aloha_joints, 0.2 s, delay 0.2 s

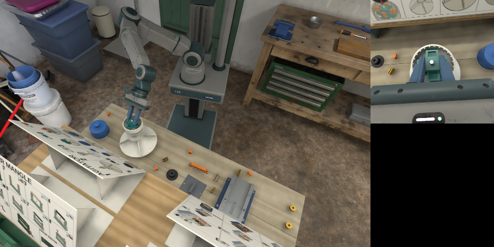R joints 86 61 94 126 75 -56 71, 558 -180 199, 65 -18 -74, -26 -96 0, 25. Torso joints 493. Camera 1052 181 956, -57 -13 -81, -24 97 2
[1.493, 1.068, 1.647, 2.200, 1.317, -0.984, 1.235, 0.23, 0.493]

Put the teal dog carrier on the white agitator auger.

[1.489, 1.082, 1.642, 2.204, 1.300, -0.991, 1.240, 0.00, 0.492]
